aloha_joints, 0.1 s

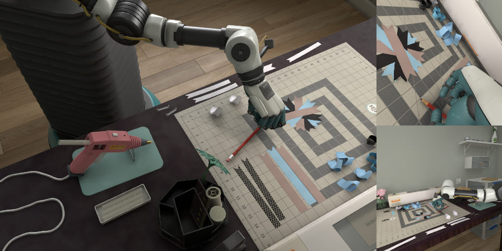R joints 52 -6 48 -29 -65 32, 693 -236 783, -5 -11 -99, 90 -43 0, 12, tips 17 28 106, 17 65 108, 6 44 74, -10 40 66, -21 39 60. Torso joints 278. Camera 660 -802 1532, -17 55 -82, 96 29 0
[0.902, -0.100, 0.833, -0.501, -1.136, 0.551, 0.12, 0.017, 0.028, 0.106, 0.017, 0.065, 0.108, 0.006, 0.044, 0.074, -0.010, 0.040, 0.066, -0.021, 0.039, 0.060, 0.278]

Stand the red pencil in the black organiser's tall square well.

[0.905, -0.105, 0.818, -0.508, -1.130, 0.558, 0.12, 0.017, 0.028, 0.106, 0.017, 0.066, 0.107, 0.006, 0.044, 0.074, -0.010, 0.040, 0.066, -0.021, 0.039, 0.060, 0.278]
